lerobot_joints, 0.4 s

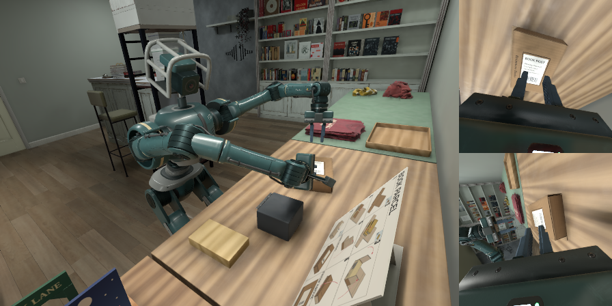R joints 109 8 -135 60 -153 -52 -17, 577 84 140, -4 91 -41, 14 -40 -91, 14. L joints 119 56 -108 86 -67 88 -43, 504 317 161, 7 -19 -98, 94 34 0, 31. Torso joints 262. Base. Camera 812 -616 546, -60 68 -42, 77 63 -8
{"right_j1.pos": 109.4, "right_j2.pos": 7.9, "right_j3.pos": -134.8, "right_j4.pos": 59.6, "right_j5.pos": -153.2, "right_j6.pos": -52.2, "right_j7.pos": -17.4, "right_grip.pos": 13, "left_j1.pos": 118.8, "left_j2.pos": 56.5, "left_j3.pos": -108.5, "left_j4.pos": 85.6, "left_j5.pos": -67.0, "left_j6.pos": 88.3, "left_j7.pos": -42.5, "left_grip.pos": 28, "t1.pos": 262.2, "forward.pos": 0.0, "left.pos": 0.0, "turn_left.pos": 0.0}

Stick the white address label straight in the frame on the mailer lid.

{"done": true}
